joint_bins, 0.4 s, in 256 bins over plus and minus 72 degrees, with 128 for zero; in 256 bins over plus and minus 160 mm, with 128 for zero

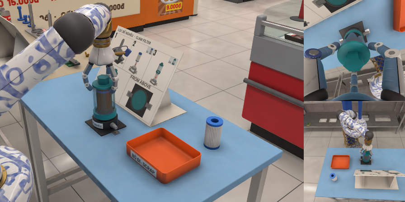R joints 45 55 74 85 -53 80 -166, 573 -34 965, 0 0 -100, -96 -29 0, 78, tips 0 -48 146, 40 23 147, -41 23 146. Torso joints 508. Base. Camera -310 -701 1498, 78 41 -48, 48 -88 2

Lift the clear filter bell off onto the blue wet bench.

128 128 128 128 128 128 133 149 128 128 128 130 129 128 127 129 128 128 128 128 128
